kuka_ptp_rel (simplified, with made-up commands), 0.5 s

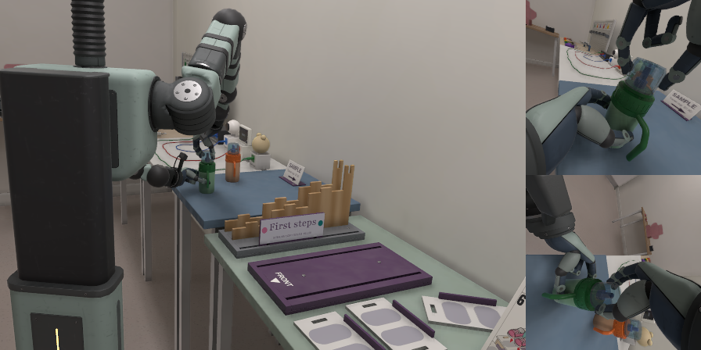R joints 133 10 5 105 -14 6 -66, 569 -163 129, 28 -21 -94, 57 82 -1, 36, tips 11 12 105, 20 61 105, 6 62 105, -8 36 47. L joints 74 -1 50 74 -23 50 -1, 568 -160 45, 37 -86 -34, -92 -39 0, 47, tips 13 -9 104, 19 -69 105, 5 -69 105, -9 -36 47. Torso joints 752. Base. Camera -948 -431 516, 96 5 -28, 7 -100 5

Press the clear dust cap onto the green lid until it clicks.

R: PTP_REL {A1 -0.85, A2 0.12, A3 -0.13, A4 -0.17, A5 -0.26, A6 0.58, A7 -0.39}
R: GRIP(21.0)
R: SET_thumb({thumb_x -0.1, thumb_y 5.1, thumb_z -4.5})
R: SET_index({index_x -0.1, index_y -3.5, index_z -1.6})
R: SET_middle({middle_x -1.0, middle_y -3.0, middle_z -2.3})
L: PTP_REL {A1 -0.03, A2 -0.04, A3 -0.04, A4 -0.05, A5 -0.04, A6 0.01, A7 0.00}
L: GRIP(31.8)
